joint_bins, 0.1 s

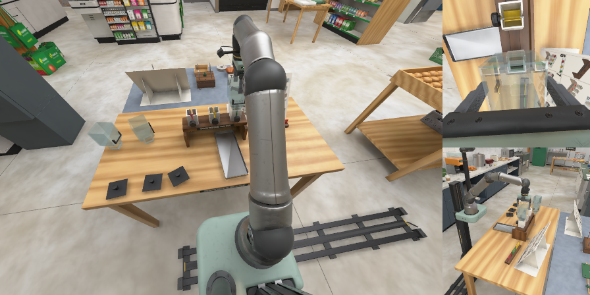R joints 2 40 -7 54 4 87 -97, 670 -54 345, -1 0 -100, 100 -1 -1, 100. Torso joints 588. Base. Camera 6 138 741, 59 -10 -80, -16 -99 0

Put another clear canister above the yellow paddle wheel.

129 128 128 120 128 136 128 231 128 128 128 128
